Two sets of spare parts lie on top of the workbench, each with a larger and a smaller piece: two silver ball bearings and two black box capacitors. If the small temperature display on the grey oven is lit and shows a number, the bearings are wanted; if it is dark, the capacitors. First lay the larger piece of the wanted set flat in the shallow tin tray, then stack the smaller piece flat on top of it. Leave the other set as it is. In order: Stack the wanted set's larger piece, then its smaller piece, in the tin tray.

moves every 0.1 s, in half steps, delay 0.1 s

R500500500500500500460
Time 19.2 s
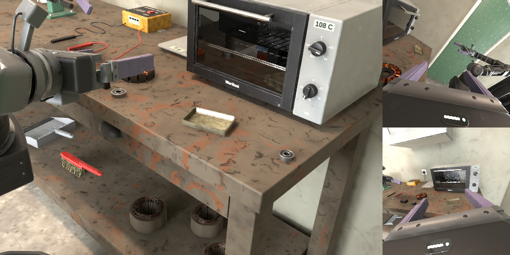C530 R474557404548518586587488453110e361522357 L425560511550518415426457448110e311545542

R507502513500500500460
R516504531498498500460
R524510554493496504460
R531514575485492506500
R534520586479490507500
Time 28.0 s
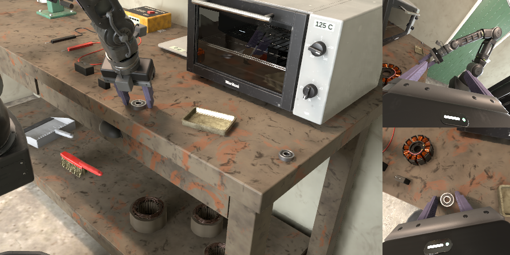C530 R472614476510587549598500480043e437493391 L425560511549518415426457448110e311545542

hold
R500496498
R499482496
R499464494
R501446489500502500500
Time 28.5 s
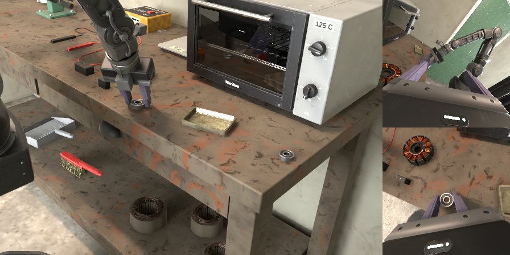C530 R472611476510587549598500480039e434492389 L425560511549518415426457448110e311545542

R510434483500506500500
R535440466500512500500
R560458450500516500500
R576482442500518500500
R583502438500520500500
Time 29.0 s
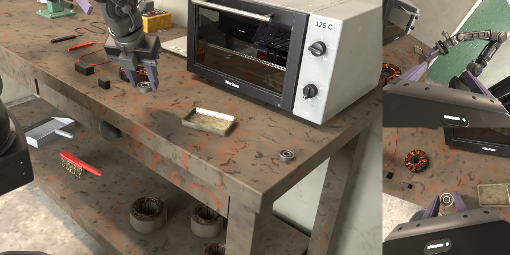C530 R482597467515587548596500471039e425491382 L425560511549518415426457448110e312545542

R585510437500520500500
R583510438500520498500
R576508444500518498500
R566506450500516500500
R552506460500510500500
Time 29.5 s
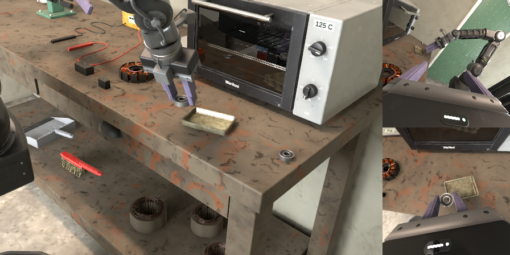C530 R502600452522587545590500455039e429492384 L425560511549518415426457448110e311545542

R538504470500506498500
R520500482
hold
hold
hold
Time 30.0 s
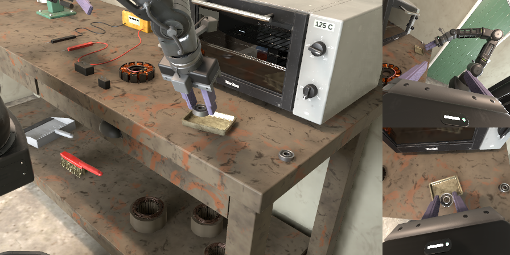C530 R511601446525587543587500450039e433493385 L425560511549518415426457448110e311545542

hold
hold
R496498501
hold
hold
hold
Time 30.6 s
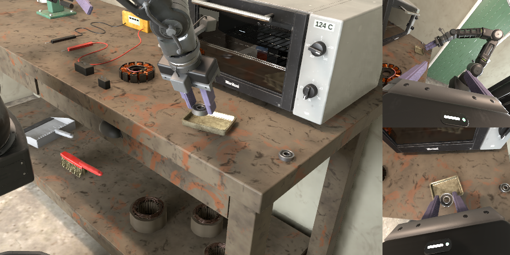C530 R511601446525587543587500450039e433493385 L425560511549518415426457448110e311545542

R511508518
R521520536
R524528539
R519532532
R511532520
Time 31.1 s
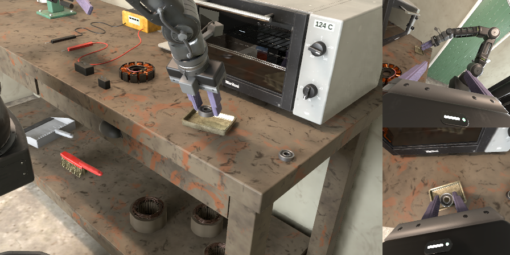C530 R516607454524587543587500451039e442495390 L425560511549518415426457448110e311545542

R504530509
R500524502
R500516500
R498508499
hold
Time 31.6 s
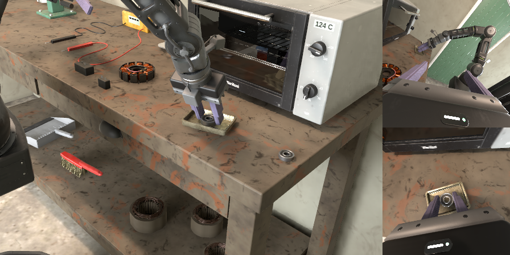C530 R517613456525587543587500450039e446497392 L425560511549518415426457448110e311545542

hold
R500498498
hold
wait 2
R498498499500500500510
R498498499500500500509
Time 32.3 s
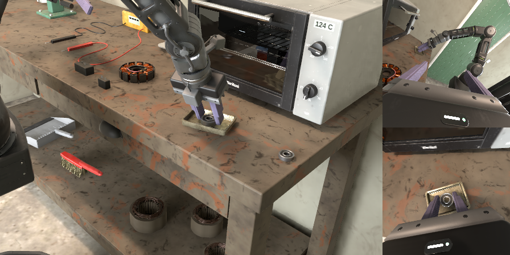C530 R517613456525587543587500450039e446497392 L425560511549518415426457448110e311545542

hold
hold
hold
R500488498
R497472495500498500508
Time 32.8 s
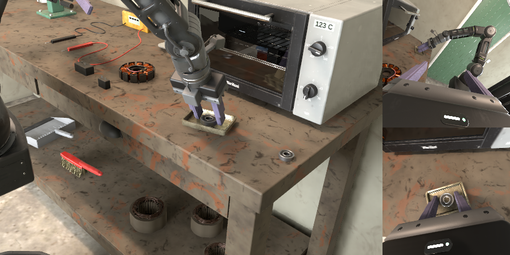C530 R517612456525587543587500450048e446497392 L425560511549518415426457448110e311545542

R497452488500502500500
R502436483502508500500
R522438466502516500500
R547454443501524498500
R564476428503530497500
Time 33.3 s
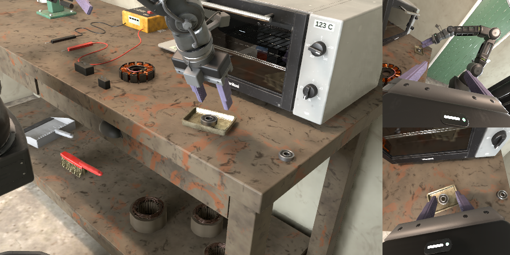C530 R522598448531586541581500441056e437494387 L425560511549518415426457448110e311545542

R571496422503532497500
R573508422503532497500
R573512422503532495500
R568510425503530495500
R561508433503526495500
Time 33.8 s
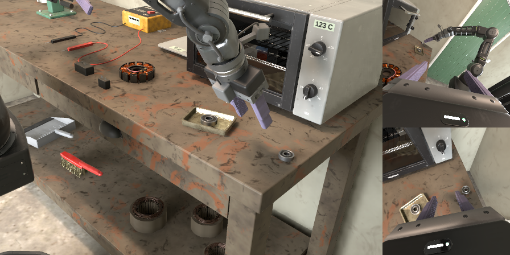C530 R542599427544584533560500420056e443496388 L425560511550518415426457448110e311545542

R550506444501520498500
R535504460501512498500
R520502474
hold
hold
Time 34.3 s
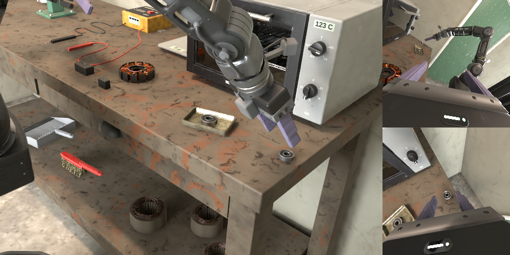C530 R551600417548582529551500414056e447498388 L425560511549518415426457448110e311545542

hold
hold
R510514506
R522528513
R524536514
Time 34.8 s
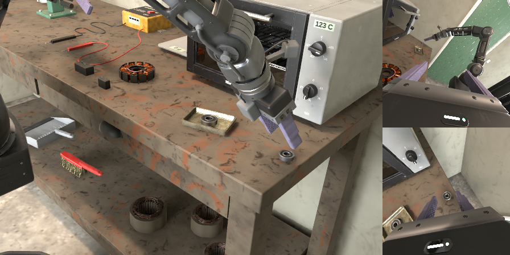C530 R553604419548582529551500414056e450500390 L425560511549518415426457448110e311545542

R517536510500502500500
R509534504
R505528503
R502520501
R500514500
